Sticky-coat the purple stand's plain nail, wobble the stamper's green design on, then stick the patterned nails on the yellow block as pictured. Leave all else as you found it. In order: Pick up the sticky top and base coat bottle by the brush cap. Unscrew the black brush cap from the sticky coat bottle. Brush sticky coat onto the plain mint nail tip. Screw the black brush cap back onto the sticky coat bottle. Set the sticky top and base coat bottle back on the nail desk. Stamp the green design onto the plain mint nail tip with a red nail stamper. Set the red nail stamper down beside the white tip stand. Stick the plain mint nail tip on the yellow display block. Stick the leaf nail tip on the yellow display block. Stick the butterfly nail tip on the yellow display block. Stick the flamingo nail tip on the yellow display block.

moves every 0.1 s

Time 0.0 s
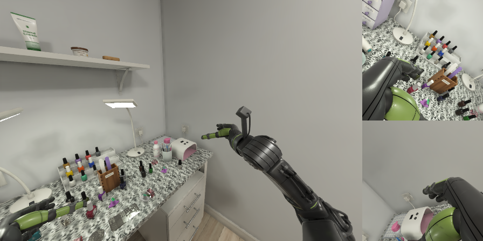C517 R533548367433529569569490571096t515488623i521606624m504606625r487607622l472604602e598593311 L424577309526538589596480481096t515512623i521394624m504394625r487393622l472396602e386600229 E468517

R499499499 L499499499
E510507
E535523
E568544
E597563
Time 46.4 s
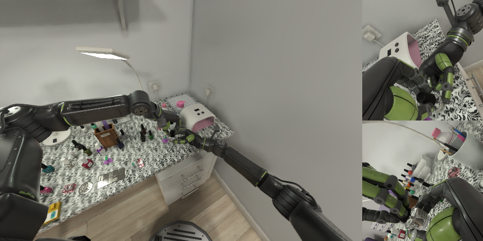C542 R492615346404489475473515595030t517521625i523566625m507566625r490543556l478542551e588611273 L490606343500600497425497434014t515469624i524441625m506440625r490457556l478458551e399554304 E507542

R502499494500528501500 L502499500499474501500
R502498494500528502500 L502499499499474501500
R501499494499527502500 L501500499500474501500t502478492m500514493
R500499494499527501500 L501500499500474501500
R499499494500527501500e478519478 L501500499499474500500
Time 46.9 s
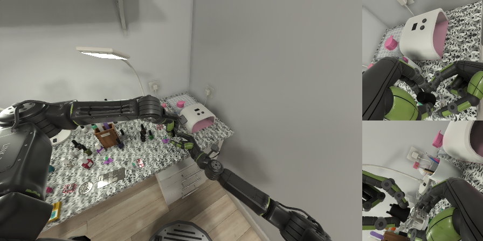C542 R493616345404487526524515596030t517521625i523567625m507566625r490543556l478542551e588620258 L490606344500600496465496406014t514469624i524441625m506439625r490457556l478458551e405554308 E507542

R498499494500527501500e466523475 L500500499500474500500
R498499494500528500500 L500500499500474501500
R497499494500528500500 L500499499500474501500
R497499495500527500500t503538485i498482493m498482492 L500499500500475500500
R497499496500523501500 L500499500500479500500
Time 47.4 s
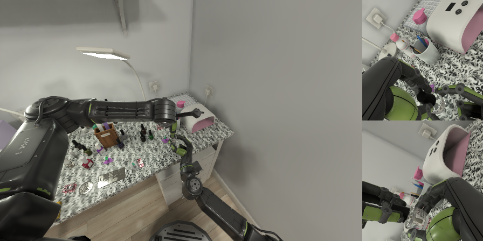C542 R492616343430487570568515572030t517522624i523567625m507566625r490543556l478542551e565631245 L490606344502600497513497401014t514469624i524441625m507439626r490457556l478458551e416554314 E507542

R498499497500512501500 L500499499500488500500
Lt504478493
hold
R501499499500500500500
hold
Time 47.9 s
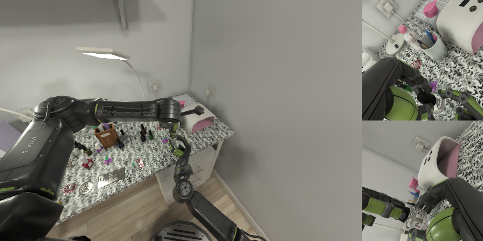C542 R492616343437487577575516564030t517522624i524567625m506566625r490543556l478542551e559632243 L490606344502600497524497403014t514469624i524442625m507440625r490457556l478458551e418554315 E507542

hold
Lt502486496i498506498m499509496
Lt500498500i500501500m500502500
Rt503538486m499482493 Lt500502500i500498500m500498500
Lt500503500i500496500m500496500
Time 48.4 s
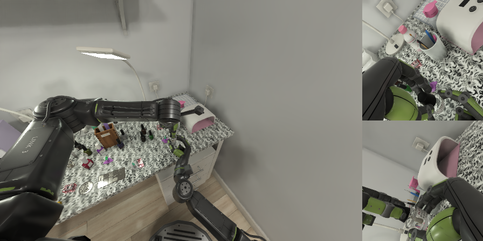C542 R492616343437487577575516564030t517522624i523567625m505566625r490543556l478542551e559632243 L490606344502600497523497403018t514472625i524440625m506438626r490457556l478458551e418554315 E507542

Lt500505499i500492499m500493499r500501501l500501501
Lt500505500i500492500r500501502
R501499499 L501500499t501502500i500495500r500502506l501502505
Rt502537486m501483493 Lt501499500r500501504l500501503
R501499500500497500500 L501499499500505500500t501502500i500497500m500496500r500503504l501502504
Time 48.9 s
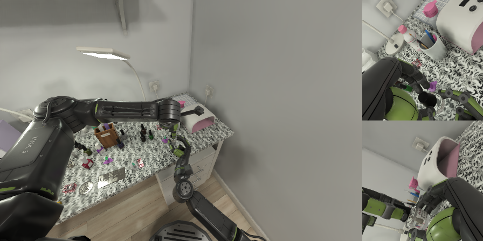C542 R492616343437487577575516564030t516522624i523567625m505566626r490543556l478542551e559632243 L490606344502600497522497403028t515475624i524432625m506432625r490459561l478460555e418555315 E507542

R502499501501491500500 L501499499501519500500t500502500m500497500r500502504l500501504
R503499502501485500500 L501499499502530500500e475498490
R503499502501482500500 L500499498502533500500l500500503
R503499502501482500500 L500498498501534500500r500499501
R502499503501482500500t501537486m500482492 L501499498501534500500r500499501
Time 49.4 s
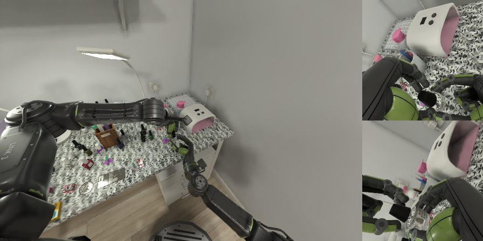C542 R493617344418486555553515583030t516522624i523567625m505566626r490543556l478542551e573629248 L490607343500600498466498406033t515477624i524429625m506429625r490460565l478461560e407555309 E507542

R502499503501483500500 L501499498501534499500r500499501e480500488
R503499503501483500500 L500499498501534499500
R502499502501482500500 L500499498501534500500
R502499503501482499500 L500499499501534500500
R502499503501483499500 L500499499501534500500
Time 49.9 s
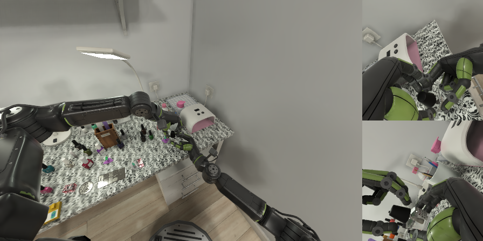C542 R493616345404486525523513596030t514522624i524567625m506567626r490543556l478542551e585623255 L490607343499600498417498445033t515478624i524429625m506429625r490460566l478461560e399555304 E507542

R501499503501483500500 L501499498501534500500
R501500503501482500500 L501500498501534500500e505504503
R500499502500482499500 L500500498501534500500
R500498502500483499500 L500499499501534500500
R500499503500483500500 L500499499500534500500
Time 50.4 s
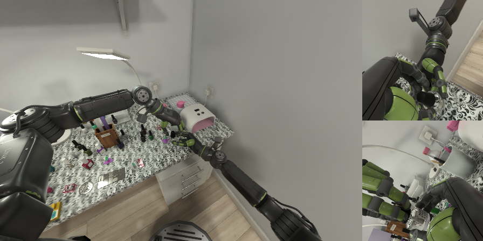C542 R493616346401486492490512599030t514522624i524567625m506567626r490543556l478542551e584621261 L490607343499600499400499506033t515478624i524429625m506429625r490460566l478461560e403558306 E507542

R500499502500482500500 L500499498500534500500
R499498502501482500500 L500499498500534499500
R499499502501482500500 L500499499500534499500e527501514
R498499501500482500500 L500499499501534500500
R499498501500485500500 L501499499501528500500
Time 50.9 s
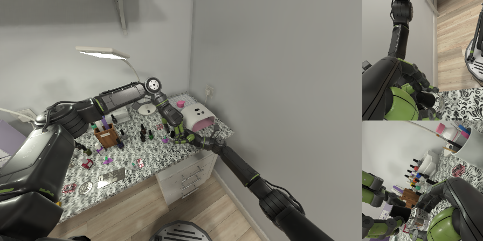C542 R492616346410485460458512590030t514522624i524567625m506567626r490543556l478542551e578615273 L490606342499600499423500564033t515478624i524429625m506429625r490460566l478461560e416560313 E507542

R500498500500492500500 L501498499500515500500
Rt504537486i498482494
R500499498
hold
hold
hold
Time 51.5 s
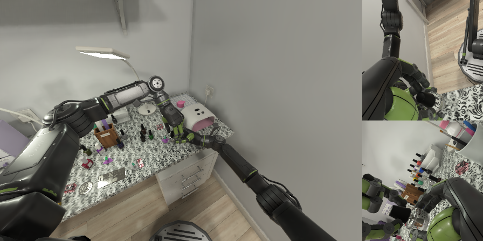C542 R492616346411485456454512588030t514522624i524567625m506567626r490543556l478542551e576613276 L490606343499600499429500570033t515478624i524429625m506429625r490460566l478461560e419561314 E507542

hold
L501500499501500501500t500498500m500501500
L502501499502500501500t501492499i499503500m500503500r500500499l501499499
L502500498501500501500t500495500i500504500m500505500r500500501l501500500
Lt500496500i500504500r500500501
L500499499t499501500i500504500m500505500
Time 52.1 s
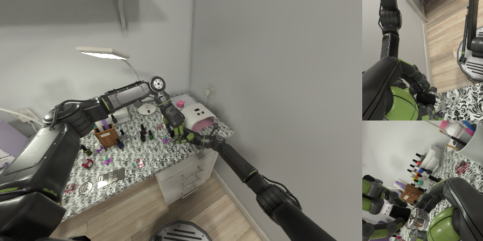C542 R492616346411485456454512588030t514522624i524567625m506567626r490543556l478542551e576613276 L490607343498600500429498570025t515473624i524432625m506433625r490460566l479461560e420560314 E507542

Rt505537486m499481491 Lt500502500i500504500m500505500
Li500504500m500505500
Li500504500m500505500
Li500504500m500505500
Li500504500m499500500
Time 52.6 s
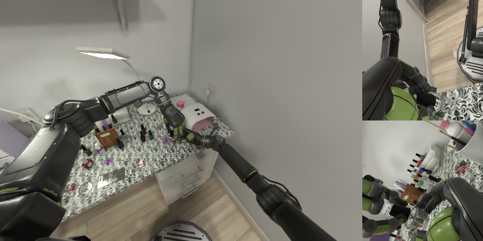C542 R492616346411485456454512588030t516522624i524567625m504566625r490543556l478542551e576613276 L490607343498600500429498570020t515474624i524438625m506440625r490460566l479461560e420560314 E507542

Li500504500m500499500
Li500505500
Li500503500
Lt500492499i499503499m500504499r500500499l500500499
Lt501488498i499504498m500506498r500500497l500500497
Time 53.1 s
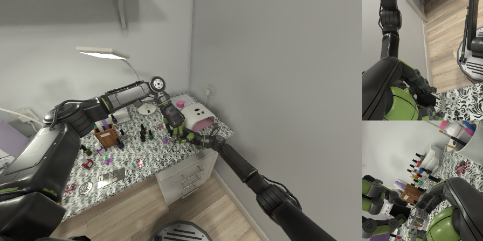C542 R492616346411485456454512588030t516522624i524567625m504566625r490543556l478542551e576613276 L490607343498600500429498570018t515474624i524442626m506440625r490460566l479461560e420560314 E507542

Ll501500497
Lt501488496i499506497m499506497r500500497
Lt501486496i498507497m499507497r500500497l501500497
Lt501485495i498508497m499508496
Lt501484496m500509497r500500497l500500498
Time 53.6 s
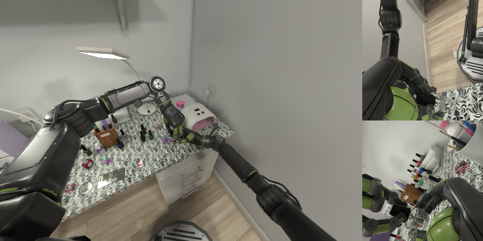C542 R492616346411485456454512588030t516522624i524567625m504566625r490543556l478542551e576613276 L490607343498600500429498570015t515472624i523443625m506441625r491460561l480461555e420560314 E507542

R500499498500501500500t502537486m501482492 L500499499500498500500r500500497l500500498
R501499498501506500500 L501499499500488501500i499508497m500509496l500500498
R501498497501512500500 L501499499500478501500r499499498l500499498
R501498496501514500500 L501498499500473501500e480495492
R501498495501515500500 L501498499500472501500t502483495i498508497m499510495r499499498
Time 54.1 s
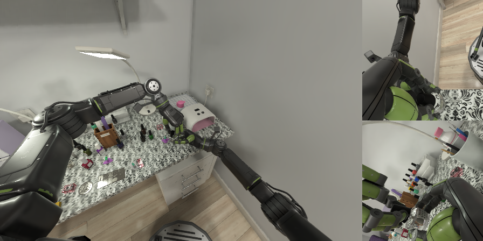C542 R492616346406486469468511594030t515522624i524567625m505567625r490543556l478542551e580617270 L490607342496600499412497547015t514472624i524443625m507440625r490460558l479460552e413560312 E507542

R501498496500515501500 L501499499501472501500t502484496i498508498m499509496r500499498l500499499
R502499496500515501500 L501499500500472501500
R501499496501515500500 L501499500500472501500r500498499l500499499
R501498496501515500500 L501499500500472501500
R500498496501515500500 L501499500500472501500t502484495l500499500
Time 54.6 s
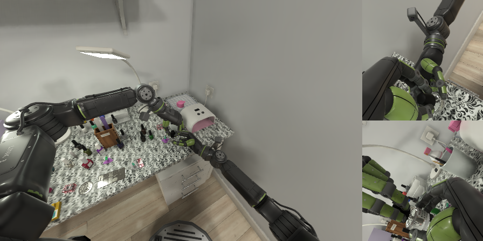C542 R493616346401486497496511599030t515522624i524567625m505567625r490543556l478542551e583622259 L491607343495600498400495496015t515472624i524443626m506441625r490458556l478459551e404557307 E507542

R500498496501514500500 L501499499500472501500
R500499496501514501500 L500499499500472501500e493488495
R500499496501515501500 L500499500500471501500
R500498496500515500500e500502494 L500499500500471501500
R501498496500515500500e497503494 L501499500501472500500
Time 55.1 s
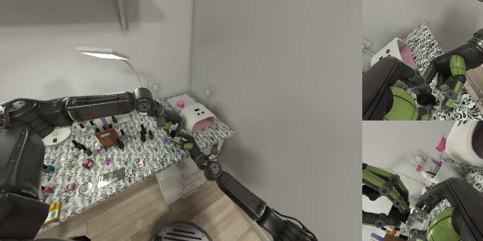C542 R493616345404486525523510597030t515522624i524567625m505567625r490543556l478542551e584624254 L491607343495600496417494445015t515472624i524443625m506441625r490457556l478458551e402551306 E507542

R500499496500515500500e491506492 L501500500501472500500
R499499496501515501500e486508490 L500500499500472501500
R499498496501514500500e482510489 L499499500499471501500
R500498497500514500500e479510488 L500499500500471500500
R500498497500515500500 L500499499500472500500
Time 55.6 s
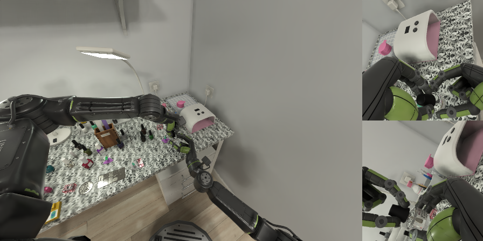C542 R493616344415486550549510587030t515522624i524567625m505567625r490543556l478542551e576628249 L491607344497600495457494410015t515472624i524443625m506441625r490457556l478458551e406550308 E507542

R499498497501515500500 L500499499500472501500
R499499497500515500500 L500500499499472501500
R499499497500515500500 L500500500499472501500t503482495m500510496
R498498497500515500500 L500499499500472501500t502484495m500509496
R498498497500514501500 L500499499500474500500
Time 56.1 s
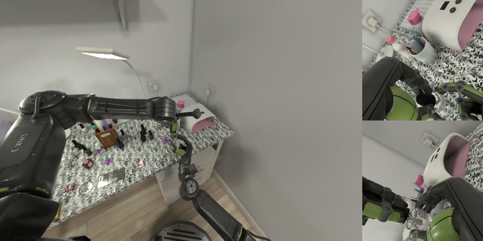C542 R493616344432487572572509569030t514522624i524567625m506567625r490543556l478542551e561632242 L490606344499600495508495400015t515472624i524443626m506441625r490457556l478458551e417550314 E507542

R499499498501508501500 L500498499500484500500t502481494i498509496m499510495
L500496499t502479493i498510496m499511494
R500499499500500500500 L501494499t502484496i498507497m500509496
L501493499500500500500
L501494499
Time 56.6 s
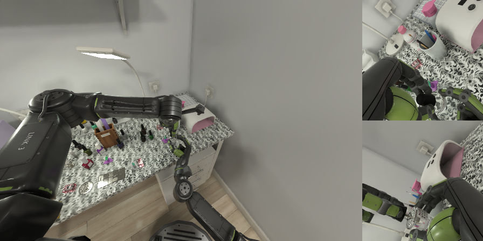C542 R492616344438486577576510564030t514522624i524567625m506567625r490543556l478542551e557633241 L490604344500600495523495403015t515472624i523443625m506441625r490457556l478458551e420549315 E507542

hold
hold
hold
hold
L501497499
L501494499
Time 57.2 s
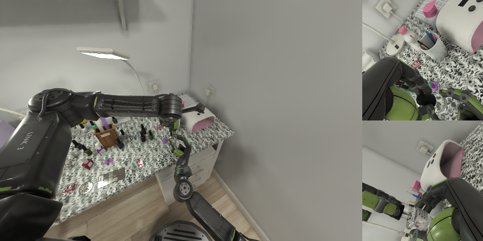C542 R492617344438486577576510564030t514522624i524567625m506567625r490543556l478542551e557633241 L490603344500600495523495403015t515472624i523443625m507441625r490457556l478458551e420549315 E507542

L500489499
L500483499e501490499
Rt505537486m500480491 L501481499e502487499
L501482499
L501489499
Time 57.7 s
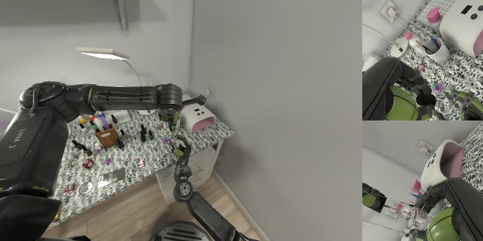C542 R492617344438486577576510564030t515522624i524567625m507567625r490543556l478542551e557633241 L490595344500600495523495403015t515472624i523443625m507441625r490457556l478458551e420544314 E507542

L500496499
hold
hold
hold
R476502496500495500500 L492517512500509501500
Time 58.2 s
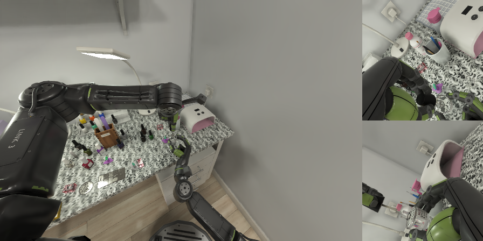C542 R491617344437486576576510564030t515522624i524567625m507567625r490543556l478542551e557633241 L490596345499600495521495402015t515472624i523443625m507441625r490457556l478458551e419544314 E507542

R451505492500489500500 L483534524500519501500
R441505491500483500500e486497516 L479537525500525500500t501482495m499510495
R443505492499478501500e500493530 L481532522501528500500t501480493i499508497m499511494
R454505494499475501500e510491534 L487525517501529501500t502478492i499510496m499512493
R466503496499473500500 L491520514501529501500t502477492m499513493
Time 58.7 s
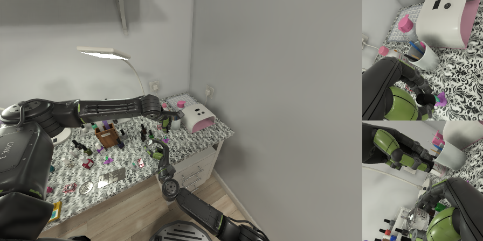C542 R462620339413486548546511588030t515522624i524567625m507567625r490543556l478542551e553630252 L481614357495600495472493404014t515471624i524443625m506440625r490457556l478458551e406553308 E507542

R474503497499472500500 L494515510501528501500e486506490
R480502499499473501500 L494512507501528501500e489501494
R490501499499483500500 L495510506501527500500
L496510505501525500500
R501498499500499500500 L498514503501519500500
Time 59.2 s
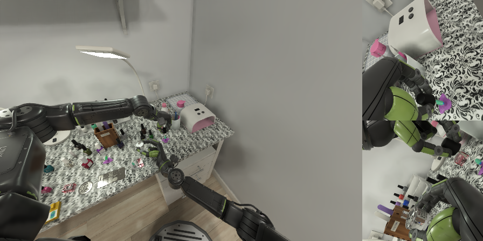C542 R454620337403486520518513598030t515522624i524567625m507567625r490543556l478542551e558626263 L478621361492600498430493429014t515471624i524443625m505441625r490457556l478458551e401555305 E507542

L499519501500513500500
L500513500500507501500
Lt501485495i498506498m501510495
hold
hold
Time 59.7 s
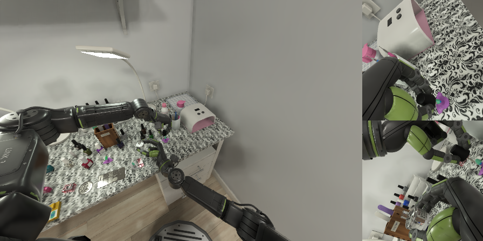C542 R454620338403486519518513598030t515522624i524567625m507567625r490543556l478542551e558626263 L477625361491600499424493436015t515472624i524443625m507441625r490457556l478458551e401558305 E507542

hold
L500499499
Rt505537486
L501501499500500499500
L501504499501500497500
